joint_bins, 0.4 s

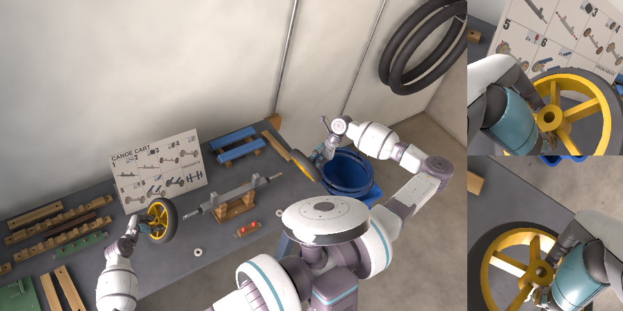R joints 99 84 -84 103 112 -83 109, 561 -437 171, -6 87 -48, -16 -49 -86, 14, tips 21 35 152, 23 82 155, 9 56 78. L joints 32 69 -22 105 111 -35 27, 647 317 113, -5 -88 -48, -98 -5 19, 14, tips 20 -34 153, 23 -81 155, 9 -56 79. Torso joints 479. Base. Camera -267 619 1758, 51 -37 -77, -51 -86 8

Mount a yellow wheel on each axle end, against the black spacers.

117 115 113 99 188 143 94 0 128 128 128 128 128 128 128 128 128 107 99 149 120 170 125 109 1 129 128 127 128 127 128 128 128 128 129 128 128 128
